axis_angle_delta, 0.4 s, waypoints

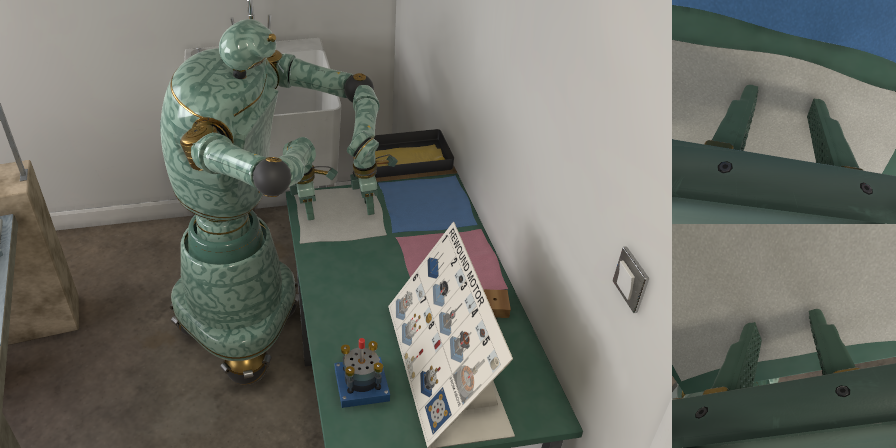R 365 -124 21, 8 4 -100, 41 -91 0, 44. L 529 -50 19, 9 3 -100, 40 -91 0, 46. Base. Camera 953 -1691 1335, -24 74 -63, 96 29 -2

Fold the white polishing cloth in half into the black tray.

right position: 0.0 -0.1 -0.2
left position: 0.1 0.0 -0.3
base: 0.0 0.0 0.0
